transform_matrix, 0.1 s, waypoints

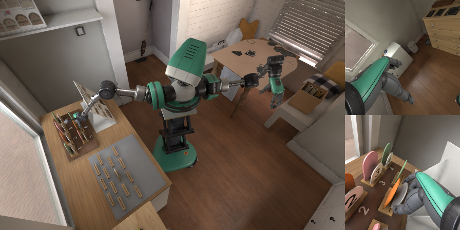R -156 -823 102, -2 -23 -97, -94 -33 10, 49, tips 15 3 124, 15 90 126, 6 45 66, -10 41 59, -21 40 54. L 343 392 591, 0 0 -100, -100 0 0, 96, tips 15 12 123, 21 -106 124, 4 -106 125, -13 -107 122, -28 -104 102. Base. Camera 801 -376 1268, -57 23 -79, 29 95 6
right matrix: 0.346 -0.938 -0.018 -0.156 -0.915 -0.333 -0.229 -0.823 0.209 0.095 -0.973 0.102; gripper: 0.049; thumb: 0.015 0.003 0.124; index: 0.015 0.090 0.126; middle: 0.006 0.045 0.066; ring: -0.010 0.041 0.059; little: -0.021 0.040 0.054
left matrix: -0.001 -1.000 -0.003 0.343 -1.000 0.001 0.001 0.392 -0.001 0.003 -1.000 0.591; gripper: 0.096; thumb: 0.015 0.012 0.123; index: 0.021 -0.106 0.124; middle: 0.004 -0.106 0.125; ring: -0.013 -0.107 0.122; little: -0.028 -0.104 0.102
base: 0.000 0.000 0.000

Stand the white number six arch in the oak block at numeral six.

right matrix: 0.346 -0.938 -0.018 -0.157 -0.915 -0.333 -0.229 -0.823 0.209 0.096 -0.973 0.103; gripper: 0.034; thumb: 0.015 0.009 0.124; index: 0.015 0.084 0.126; ring: -0.011 0.042 0.059; little: -0.020 0.040 0.054
left matrix: 0.000 -1.000 0.000 0.343 -1.000 0.000 0.000 0.392 0.000 0.000 -1.000 0.592
